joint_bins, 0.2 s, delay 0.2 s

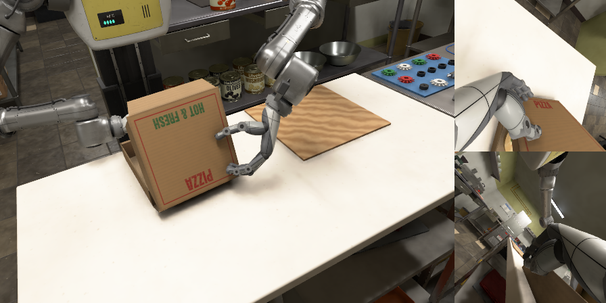R joints 5 46 -54 132 100 -19 -84, 312 19 33, 23 75 -62, -13 65 75, 0, tips 18 46 133, 25 57 136, 6 54 135, -10 55 131. L joints 60 51 -71 97 106 -45 94, 621 53 105, -37 -90 -25, -50 -3 87, 64, tips 12 -9 134, 25 -89 136, 7 -89 135, -8 -87 131. Torso joints 801. Base. Camera 1192 -209 579, -73 34 -60, 47 88 -8

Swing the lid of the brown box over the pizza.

128 128 128 128 127 128 129 0 128 128 128 128 128 128 128 128 127 128 128 128 128 131 125 135 119 134 134 150 128 127 128 128 128 128 128 128 128 128 127 128 128 128 128 128
